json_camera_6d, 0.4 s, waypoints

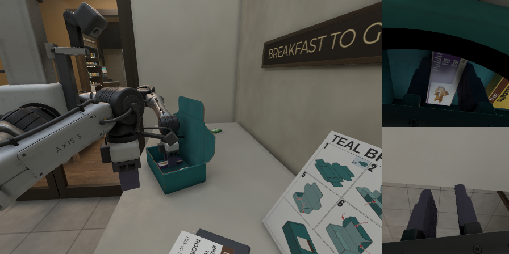R -140 121 404, 2 95 30, 33 28 -90, 26. L -92 154 783, 1 95 30, 46 27 -85, 35. Base. Camera 408, -2 -95 -30
{"right": {"position": [-0.140, 0.121, 0.404], "rotation": [0.944, -0.114, 0.309, 0.329, 0.277, -0.903], "gripper": 0.026}, "left": {"position": [-0.092, 0.154, 0.783], "rotation": [0.889, -0.149, 0.433, 0.457, 0.265, -0.849], "gripper": 0.035}, "base": [0.000, 0.000, 0.000]}

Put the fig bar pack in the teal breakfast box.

{"right": {"position": [-0.140, 0.121, 0.404], "rotation": [0.944, -0.114, 0.309, 0.329, 0.277, -0.903], "gripper": 0.026}, "left": {"position": [-0.092, 0.158, 0.785], "rotation": [0.889, -0.149, 0.432, 0.457, 0.265, -0.849], "gripper": 0.000}, "base": [0.000, 0.000, 0.000]}
